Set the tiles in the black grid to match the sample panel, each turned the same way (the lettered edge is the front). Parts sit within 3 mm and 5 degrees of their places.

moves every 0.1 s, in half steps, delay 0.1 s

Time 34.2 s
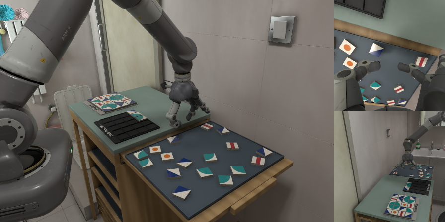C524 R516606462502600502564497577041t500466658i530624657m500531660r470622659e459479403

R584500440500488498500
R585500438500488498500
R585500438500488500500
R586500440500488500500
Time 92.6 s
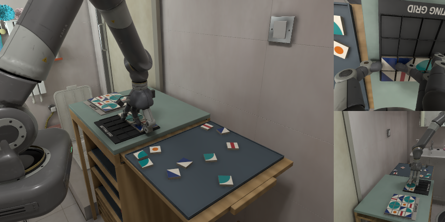C524 R469615475497600504441495581032t500470658i530613666m500526660r470613666e450475406

R507482497t500495500i500501499m500505500r500501499
R515466495500502500500t500497500i500506495r500506495
R542460487500508500500i500508493r500508493
R569464477498514500500i500508493r500508493
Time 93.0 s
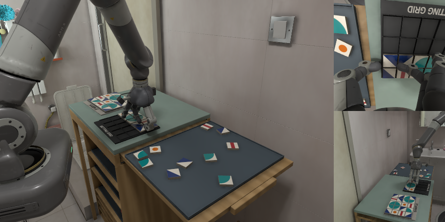C524 R471610474497600504442495581040t500467658i530616664m500530660r470616663e449473402

R587480471498520500500i500506495r500506495
R595492471500522500500i500504497
R596500469500524502500
R596500467498524500500
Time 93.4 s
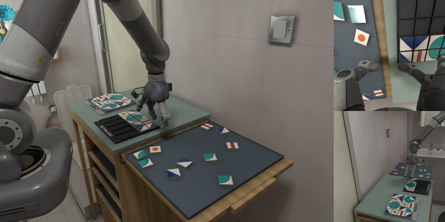C524 R491606468498600504455495589041t500466658i530624657m500531660r470624657e455475398

R598500470498524500500r500501500
R596500469498524500500
R596500469500524498500
R598500470500524498500
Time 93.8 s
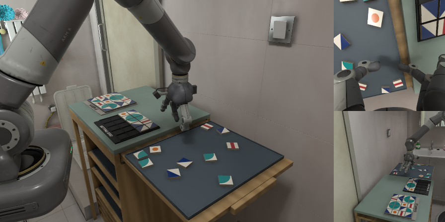C524 R513606461498600504473496596041t500466658i530624657m500531660r470625657e463479397

R596500469500524500500
R596500469498524500500
R596500469499522498500
R596504469500522498500
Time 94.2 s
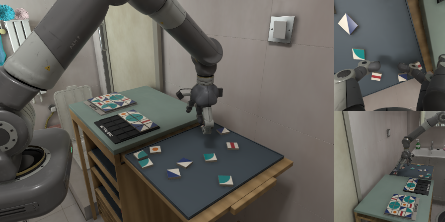C524 R534606454499600503491497600041t500466658i530624657m500531660r470625657e472487397

R591516470500522498500
R582530474499520498500
R558544483499512498500
R533552489500504498500
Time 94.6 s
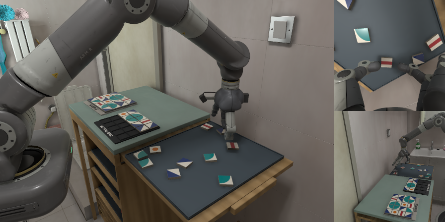C524 R554611448500600503507497600041t500466658i530624657m500531660r470625657e481497398

R514542495
R504526499
R500512502
hold
